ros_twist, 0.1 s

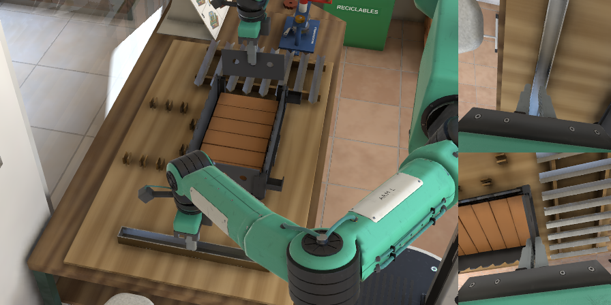R 556 -131 180, -7 0 -100, 7 -100 0, 4. L 538 387 68, 0 0 -100, 8 -100 0, 15. Base. Camera 252 1129 1121, 19 -68 -71, -96 -29 2

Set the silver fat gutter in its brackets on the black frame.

right_twist: {linear: {x: 0.004, y: 0.008, z: -0.049}, angular: {x: 0.00, y: 0.00, z: 0.04}}
right_gripper: {position: 0.000}
left_twist: {linear: {x: 0.004, y: 0.013, z: -0.095}, angular: {x: 0.00, y: 0.00, z: 0.00}}
left_gripper: {position: 0.015}
cmd_vel: {linear: {x: 0.000, y: 0.000}, angular: {z: 0.00}}
